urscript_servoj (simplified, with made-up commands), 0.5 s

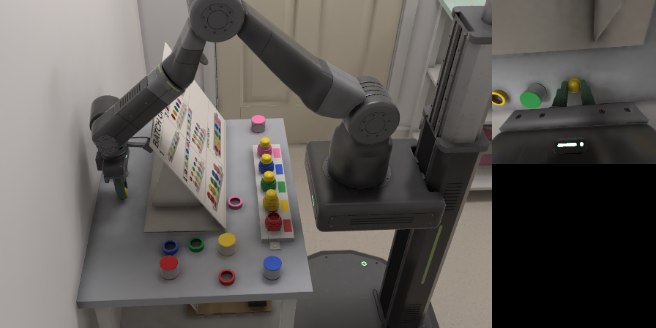R joints -6 57 73 0 49 6, 641 0 25, 0 0 -100, -1 100 0, 23. Torso joints 469. Base. Camera 385 1047 1013, -4 -75 -66, -100 5 0
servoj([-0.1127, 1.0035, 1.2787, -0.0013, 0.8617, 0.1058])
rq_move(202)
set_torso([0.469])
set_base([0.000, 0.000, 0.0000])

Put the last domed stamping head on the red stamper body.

servoj([-0.1624, 0.9692, 1.2528, 0.0447, 0.9975, 0.4012])
rq_move(214)
